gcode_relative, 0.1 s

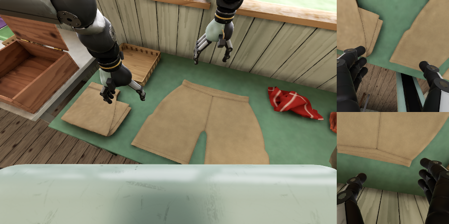R 593 -177 256, 0 0 -100, 6 100 0, 103, tips 0 -62 146, 23 59 147, 0 59 147, -23 59 147. L 416 161 223, 0 0 -100, -6 -100 0, 103, tips 0 62 145, 23 -59 147, 0 -59 147, -23 -59 147. Base. Head 0 60. Camera 122 1 621, 49 0 -87, 0 -100 0

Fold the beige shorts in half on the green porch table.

T1 G91 G1 X5.3 Y5.2 Z-9.7 A0.0 B0.2 C-0.4 S87.8
T1 M100 (thumb) 0.0 1.5 0.1
T1 M100 (index) 0.0 -3.0 0.0
T1 M100 (middle) 0.0 -3.0 0.0
T1 M100 (ring) 0.0 -3.0 0.0
T2 G91 G1 X-8.6 Y-2.0 Z-7.0 A0.0 B0.0 C-1.3 S87.8
T2 M100 (thumb) 0.0 -1.4 0.1
T2 M100 (index) 0.0 2.9 0.0
T2 M100 (middle) 0.0 2.9 0.0
T2 M100 (ring) 0.0 2.9 0.0
